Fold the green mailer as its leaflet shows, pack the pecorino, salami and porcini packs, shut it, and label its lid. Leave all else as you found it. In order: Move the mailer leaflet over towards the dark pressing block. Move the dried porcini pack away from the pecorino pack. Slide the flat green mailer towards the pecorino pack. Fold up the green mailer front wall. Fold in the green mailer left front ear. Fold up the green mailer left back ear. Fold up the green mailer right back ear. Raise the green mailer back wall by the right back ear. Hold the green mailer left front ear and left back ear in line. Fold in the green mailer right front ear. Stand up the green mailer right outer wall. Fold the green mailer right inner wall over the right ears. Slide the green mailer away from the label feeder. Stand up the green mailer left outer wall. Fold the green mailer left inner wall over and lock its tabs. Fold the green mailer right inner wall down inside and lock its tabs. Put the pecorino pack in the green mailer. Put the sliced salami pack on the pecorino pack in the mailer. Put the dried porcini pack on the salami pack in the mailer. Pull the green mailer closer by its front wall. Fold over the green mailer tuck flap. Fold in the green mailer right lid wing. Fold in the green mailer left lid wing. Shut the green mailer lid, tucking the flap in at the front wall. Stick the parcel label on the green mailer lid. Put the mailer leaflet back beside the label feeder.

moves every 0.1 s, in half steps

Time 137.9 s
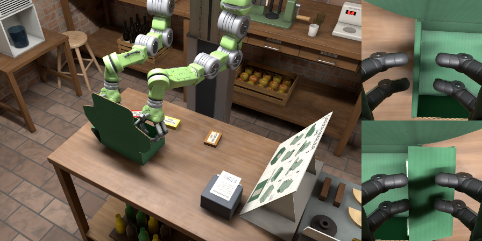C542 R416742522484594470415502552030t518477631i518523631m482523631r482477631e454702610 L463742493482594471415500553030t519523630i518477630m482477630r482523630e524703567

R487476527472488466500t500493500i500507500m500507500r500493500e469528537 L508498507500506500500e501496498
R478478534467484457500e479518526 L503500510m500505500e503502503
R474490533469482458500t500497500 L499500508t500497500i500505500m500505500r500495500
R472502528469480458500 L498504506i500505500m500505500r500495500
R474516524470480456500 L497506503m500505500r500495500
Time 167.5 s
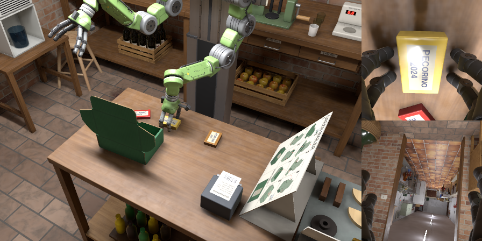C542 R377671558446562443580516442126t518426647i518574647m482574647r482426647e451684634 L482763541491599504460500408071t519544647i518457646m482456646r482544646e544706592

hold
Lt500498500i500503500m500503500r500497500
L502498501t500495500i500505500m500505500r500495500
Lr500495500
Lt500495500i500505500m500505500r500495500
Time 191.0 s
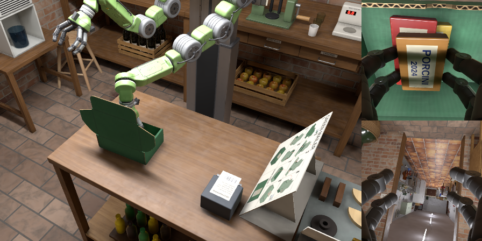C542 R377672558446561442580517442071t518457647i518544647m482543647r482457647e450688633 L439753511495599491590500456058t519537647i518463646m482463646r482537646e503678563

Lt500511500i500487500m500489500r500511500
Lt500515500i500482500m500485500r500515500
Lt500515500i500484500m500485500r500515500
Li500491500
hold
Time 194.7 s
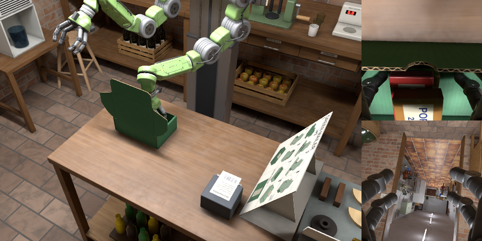C542 R377672558446561442580517442071t518457647i518544647m482543647r482457647e450688633 L462761543502600503585500448096t518556647i518444647m482444646r482555647e525693583

hold
hold
hold
R516508493481514467500t500506500i500495500m500495500r500506500 L491498484482500512500t500495500i500505500m500506500r500495500
R527518485462530436500t500511500i500489500m500489500r500511500 L481498467463500524500
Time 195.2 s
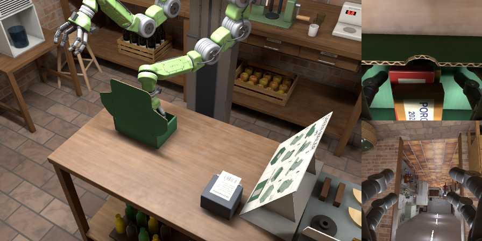C542 R379674556452564440577498436067t518459647i518542647m482542647r482459647e449687633 L460761540496600495585501448093t518554647i518446647m482446646r482554647e526694584

R533522481459538422500t500512500i500488500m500488500r500512500 L477498459452500529500t500495500r500495500
R535524481464538420500t500512500i500488500m500488500r500512500 L478502462451500528500i500503500
R533524481470538418500t500512500i500488500m500488500r500512500 L484518470464500521500t500498500
R531524480474540417500t500502499i500497499m500497499r500503499e488482498 L489530483482500512500t500499500i500505500m500506500r500495500
R529524479479542415500t500506499i500491498m500491498r500509498e481488493 L499530491t500491500i500518500m500518500r500482500
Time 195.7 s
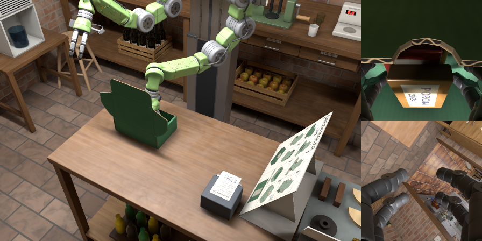C542 R387679552477571433531441426036t518475647i518527647m482526647r482474647e448681634 L454761532479592467586501448086t518552646i518450646m482450646r482550647e534702590

R528526477484542414500t500503500i500496500m500496500r500503500e480494490 Lt500485500i500523499m500522499r500478499
R528528472491542413500t500503500i500496500m500496500r500503500e480486490 Lt500487500i500516500m500512499r500488499e504508501
R528530472497542413500t500505499i500492499m500492499r500507499e482482491 Li500517500m500508499r500494499e504512501
R530526473503544413500t500500501i500499500m500499500r500500501e477486487 Li500512501m500502500r500498500
R529526475510544414500t500504499i500495499m500495499r500505499 L507528498t501491501i500511501m500501500r500499500
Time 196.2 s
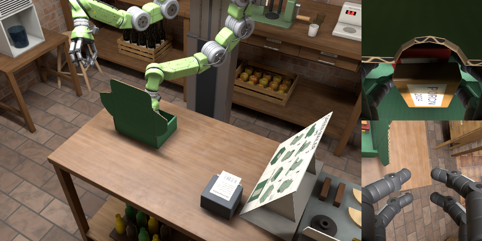C542 R396687546508573432451443434024t518479646i518519646m482519646r482480646e443678631 L454762531479592467586501448077t518548646i518455645m482466646r482535646e534702590

R529526475513542415500t500499501i500503501m500503501r500498501 Lt501493501i500509501m500499500r500501500
R529526475518540415500i500502501 Lt501494501i500508501m500498500
R529526475524540415500 Lt500495500m500498500r500502500
R529528475530540417500 Lt500501501i500498502m500488501r500512501
R531528475537538420500 Lm500488501
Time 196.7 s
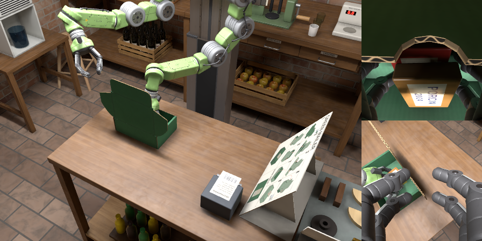C542 R405693540539567437410513458027t518479647i518522647m482522647r482478646e438670627 L454762531479592467586501448077t518548646i518455645m482463646r482538646e534702590

R531528475541536421500e473484470 Li500497501m500489500r500510500
R530528473545534423500e470502467
R530530473548532424500e469510464 Le504502501
R530528473554528427500e468512460 Lt501502500i500497501r500501500e504496501
R528526477556524434500e471514463 Lr500501500e506498502
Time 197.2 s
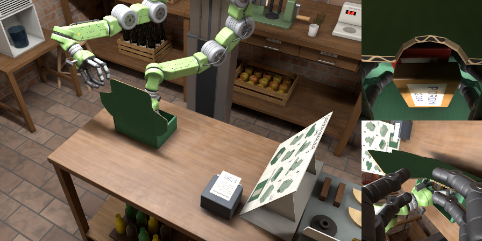C542 R415701534568553450444582510027t518479647i518522647m482522647r482478646e430669617 L454762531479592467586501448077t518548646i518455645m482452646r482548647e534702590

R518518486537516459500e483510476
Re496506494 Le506504502
R503500497501502498500
hold
R504502495
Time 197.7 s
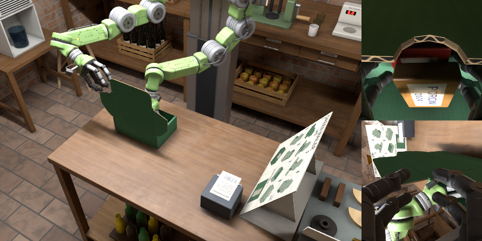C542 R416702533572550452455587522027t518479647i518522647m482522647r482478646e428671615 L454762531479592467585501448077t518548646i518455645m482452646r482548647e534701590

R524500488
R547500479
R556500477
R554500478495498502500
R535498486469478520500
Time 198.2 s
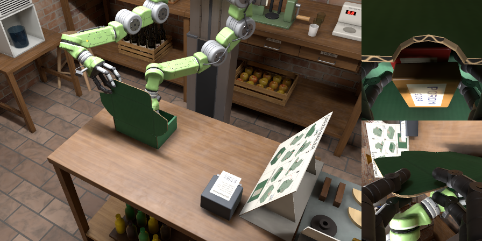C542 R428702528572550451452586517027t518479647i518522647m482522647r482478646e434674615 L454762531479592467585501448077t518547646i518454645m482452646r482548647e534701590

R519498496442460540500
R510500506436456544500
R512506513444460539500
R512510513448462536500t500499500
R512512513446462535500
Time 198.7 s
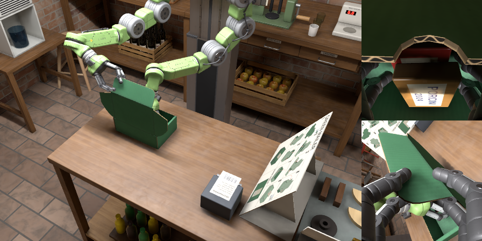C542 R431703532571550451430556455025t519480646i518522647m482519646r482478646e438681617 L454762531479592467585501448077t518548646i518455645m482452646r482548647e534701590

R510516512445460537500t499497500m500503501
R508518512443458538500m500504501
R508522512439454541500t499495501m500505501
R508522512436452544500t498495501
R505522508436452544500t498494502m500506501
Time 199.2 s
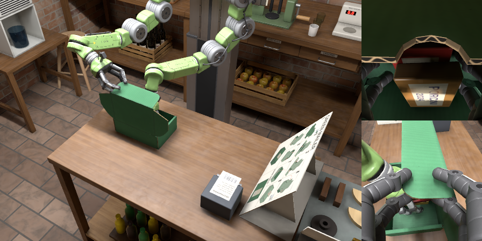C542 R432708536572550451446495416025t519480646i518522647m482520646r482478646e440688621 L453761531479592466586501449078t519550646i518456645m482452646r482548647e534701590

R502522505436452544500
R499520504436454544500t499494502m500506501
R499518504442458540500m500506501
R500512500459470527500t500499500m500506501
Rt501503499
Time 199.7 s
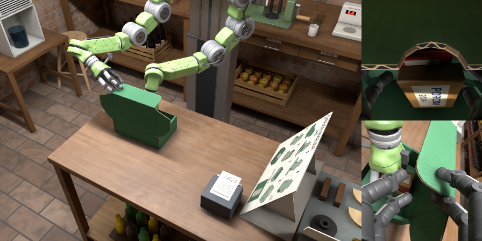C542 R430714538573549452483445419036t518475647i518526647m482518646r482478646e439693622 L453762531479592466586501449082t518551646i518453645m482452646r482548647e534701590

R504494495516510491500i500495499m500509502e498502495 Le503504503
R503486493544528474500i500494499m500510502
R500486494557538464500i500493499m500510502 Le503514503
R497488497559540463500t500501500i500493498
R487490501560540461500i500494498
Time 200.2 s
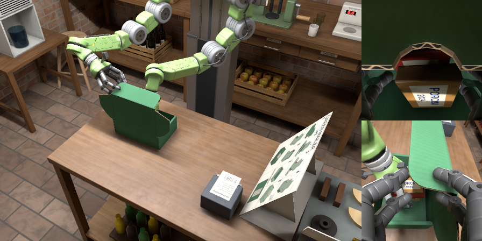C542 R430710537572550452450488414028t519477647i518522646m482528648r482478646e439691621 L454761530479592466586501449082t518550646i518451646m482452646r482548647e534702590

R474488507558540460500m500499500
R455490517558540460500m500496499
R441494525557538464500t500503499r500501500
R457496518537526476500t500507498i500494499m500490497r500507498
R484496507t500501500i500503501m500496499r500500501
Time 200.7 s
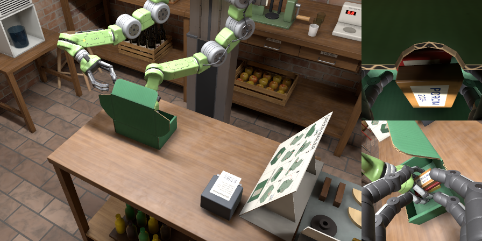C542 R420708541572549451432538437020t518480646i518517645m482522646r482481646e433683621 L453762531479592466586501449082t518551646i518452645m482452646r482548647e534702590

R500498500t500499500m500498500r500499500
hold
Rr500498500
hold
R501502498
R501502496
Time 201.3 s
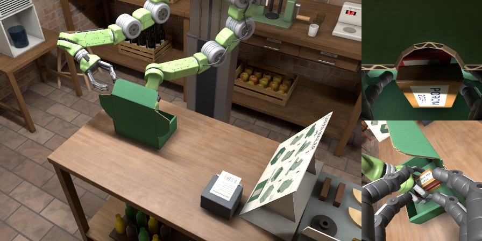C542 R420707540572550451432538437027t518478646i518521646m482522647r482478646e433683621 L454762531479592466586501449082t518551646i518452646m482452646r482548647e534702590

hold
hold
hold
R480514503478480517500t500504500i500496500m500495500r500505500
R459528506454460536500
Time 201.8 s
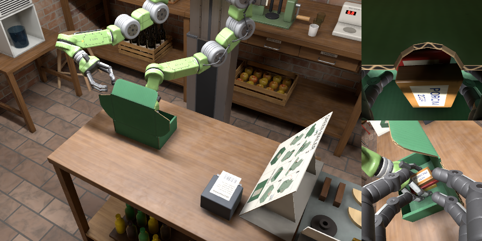C542 R417709541572551453436525427024t518480646i518520646m482520647r482480646e432683620 L454761531479592466586501449082t518550646i518452646m482452646r482548647e534702590

R450534507443452542500t500504500m500495500
R452536507443454542500t500504500i500496500m500495500r500505500
R454534508444454545500t500504500i500496500m500495500r500505500
R455532506444454545500t500504500i500496500m500495500
R455532504444452545500t500504500i500496500m500495500r500505500
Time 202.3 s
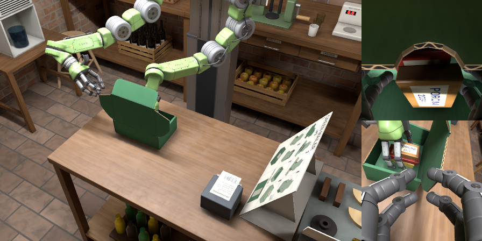C542 R404719543572555457476461411013t518486646i518514646m482513647r482487646e422683616 L454762531479592466586501449082t518550646i518452646m482452646r482548647e534702590

R456532502444452545500t500504500i500496500m500495500r500505500
R461526491442454544500t500504500i500496500m500495500r500505500
R466520478442454544500t500504500i500496500m500495500r500505500
R473512464444454545500t500504500i500496500m500495500r500505500
R482510452444454545500t500504500i500496500m500496500r500504500
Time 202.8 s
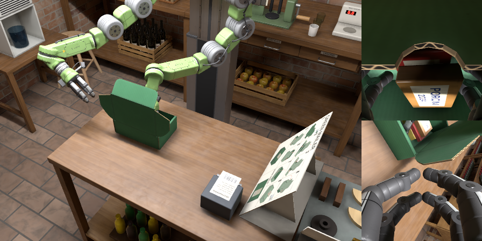C542 R394725537568559457533423445001t518492646i518509646m482507647r482493647e414679611 L454762531479592466586501449082t518551646i518452646m482452646r482548647e534702590

R499514446450458541500t500504501i500496501e490454464
R518524447459466534500t500503500i500496500
R543534455477482521500t500507497i500489495m500486494r500513494
R562540468t500518490i500474485m500473484r500527484
R554528499497500503500t500513493i500481490m500480489r500521489
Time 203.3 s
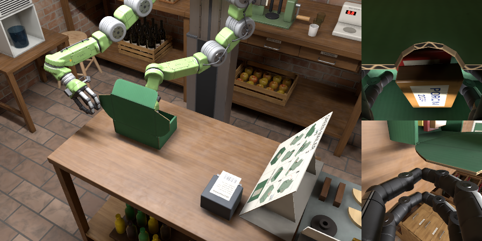C542 R403732527565562456556422473000t518495646i518506646m482505647r482495647e417678605 L454762531479592466586501449082t518550646i518452646m482452646r482548647e534701590

R535510533495502502500t500505498i500492497m500491496r500510496
R525502552495504502500t500502499i500496499m500495498r500506498
R526500559494504504500t500501498i500496498m500495497
R533500560492504505500t500502498i500496498r500506497
R542500557489506506500
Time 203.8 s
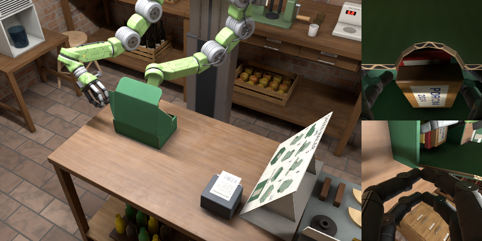C542 R410733540559562449559423476000t518493646i518506646m482506647r482494647e431698620 L454762531479592466586501449082t518551646i518452645m482452646r482548647e534701590

R549496545488506510500t500503499r500505497
R555492530487508512500i500497498m500494497
R560490512487508512500m500495498
R562490496489508513500
R559490480488508515500m500496498
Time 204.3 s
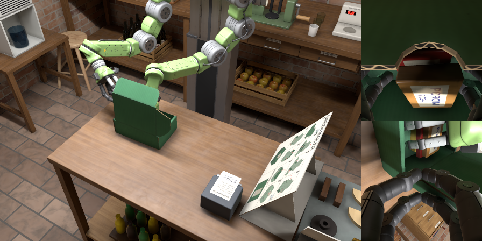C542 R424730545547562437567428479000t518494646i518507646m482505646r482493647e448710634 L454762531479592466586501449082t518551646i518452646m482452646r482548647e534701590

R555492470488508515500t500502499r500505498
R544496463490508515500
R534500462489510517500m500497498
R528500461490512522500
R528502461491512522500
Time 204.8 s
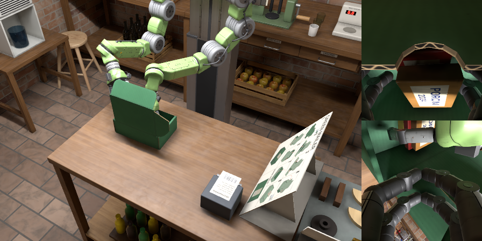C542 R433730536532562429575437479000t518494646i518507646m482505646r482493647e459713638 L454762531479592466586501449082t518551646i518452646m482452646r482548647e534701590

R523500457491510522500r500505498
R515500454492510521500m500498499
R507500453495510519500
R501500458495508518500r500504498
R500500472
